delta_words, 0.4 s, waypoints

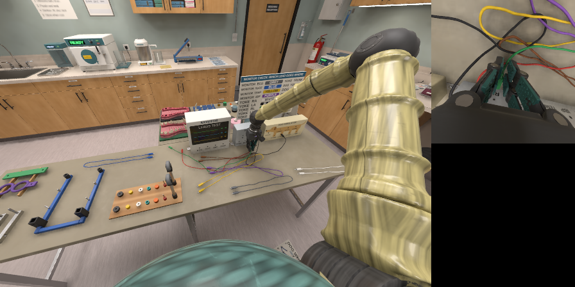R 232 659 699, 0 100 3, -97 0 -25, 11. Base. Head -16 42. Camera 1515, 0 67 74, 100 0 0

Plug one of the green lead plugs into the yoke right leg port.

R left 7 away 22 tipaway 0 close 11 B500500500 E501500
